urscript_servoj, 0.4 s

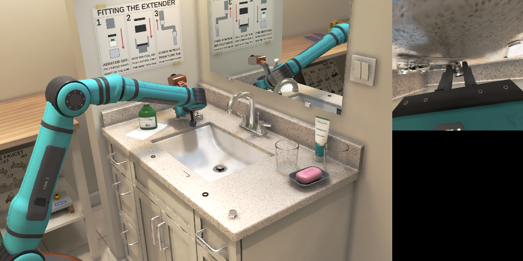R joints -50 23 88 59 67 -106, 475 765 25, -47 67 -58, -78 -62 -8, 23. Base. Camera 927 -971 733, -20 89 -41, 98 19 -6
servoj([-0.8705, 0.4013, 1.5297, 1.0383, 1.1637, -1.8449])
rq_move(201)
set_base([0.000, 0.000, 0.0000])

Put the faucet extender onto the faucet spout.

servoj([-0.8700, 0.3970, 1.4978, 1.0006, 1.1933, -1.7689])
rq_move(255)
set_base([0.000, 0.000, -0.0004])
